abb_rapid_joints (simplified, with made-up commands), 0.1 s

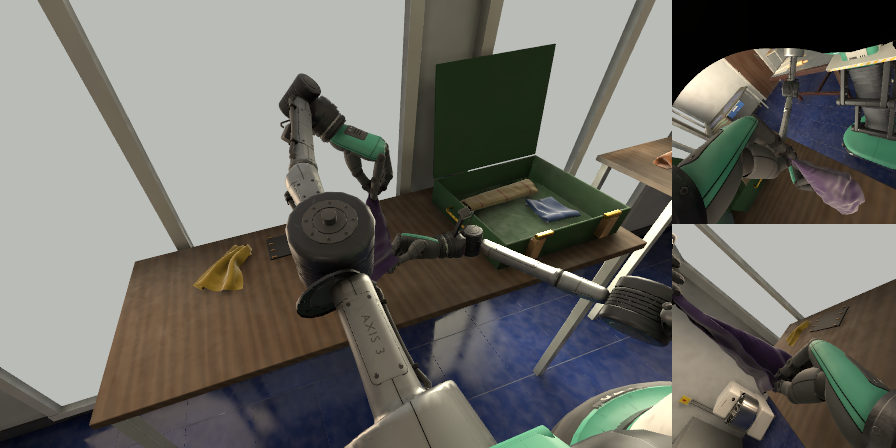R joints 43 15 -41 58 125 -56 -7, 532 62 140, -46 89 -6, 89 46 0, 0, tips 15 42 125, 22 50 126, 3 47 125, -13 47 121, -28 49 109. L joints 104 10 -87 22 138 -114 -96, 542 96 348, -10 -14 -98, 56 81 -18, 0, tips 13 -44 124, 23 -48 125, 3 -50 126, -12 -47 121, -28 -49 109. Torso joints 325. Base. Camera 56 294 700, 75 -18 -63, -29 -95 -8
T_ROB_R: MoveAbsJ [42.7,14.8,-41.1,58.2,125.2,-56.1,-6.8], v10, fine, tool0;
T_ROB_R: g_MoveTo 0.0;
T_ROB_R: Set_thumb [15.3,41.8,124.6];
T_ROB_R: Set_index [21.9,50.4,125.7];
T_ROB_R: Set_middle [3.2,47.2,124.8];
T_ROB_R: Set_ring [-12.7,46.6,121.4];
T_ROB_R: Set_little [-28.0,49.1,109.2];
T_ROB_L: MoveAbsJ [103.9,9.5,-87.0,21.6,137.7,-114.4,-96.3], v10, fine, tool0;
T_ROB_L: g_MoveTo 0.0;
T_ROB_L: Set_thumb [12.7,-43.5,124.2];
T_ROB_L: Set_index [22.7,-47.7,124.8];
T_ROB_L: Set_middle [2.8,-50.3,126.4];
T_ROB_L: Set_ring [-12.4,-47.2,121.2];
T_ROB_L: Set_little [-27.7,-48.6,109.4];
Set_torso [324.7];
Set_base [0.0,0.0,0.0];

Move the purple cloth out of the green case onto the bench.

T_ROB_R: MoveAbsJ [42.8,17.3,-42.3,62.7,122.7,-53.2,-4.3], v200, fine, tool0;
T_ROB_R: Set_thumb [18.9,71.4,110.1];
T_ROB_R: Set_index [19.3,33.6,118.1];
T_ROB_R: Set_middle [4.5,40.8,121.1];
T_ROB_R: Set_little [-27.9,49.4,109.2];
T_ROB_L: MoveAbsJ [103.6,12.4,-86.7,25.8,137.9,-112.4,-94.3], v200, fine, tool0;
T_ROB_L: Set_thumb [18.7,-72.4,109.8];
T_ROB_L: Set_index [18.5,-32.0,117.5];
T_ROB_L: Set_middle [4.6,-40.6,121.3];
T_ROB_L: Set_little [-27.8,-49.0,109.4];
Set_base [-0.1,0.2,0.0];
